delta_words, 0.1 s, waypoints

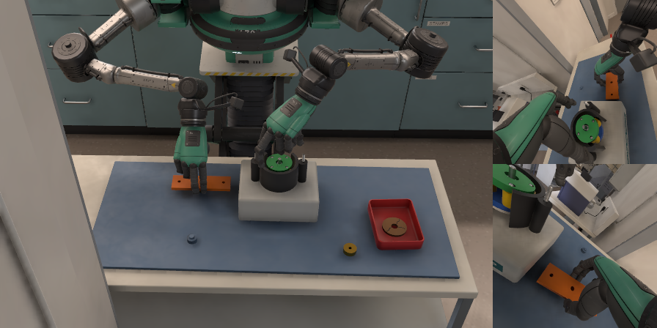R -117 950 1002, 0 100 -2, -2 -2 -100, 39, tips 15 20 124, 24 74 125, 7 74 125, -10 40 58, -21 40 53. L 66 820 962, 0 100 0, 82 0 57, 96, tips 15 9 124, 24 -101 126, 6 -103 126, -10 -41 65, -22 -40 58. Base. Camera 1808, -1 67 75, 100 1 0

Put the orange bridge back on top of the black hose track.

R up 6 tipaway 0 close 15t501514497i499492499m500494498r500501499l500500500 L right 13 up 11 near 13 tipaway 0t500501500i500498500m500500500r500500500l500500500 B500500500
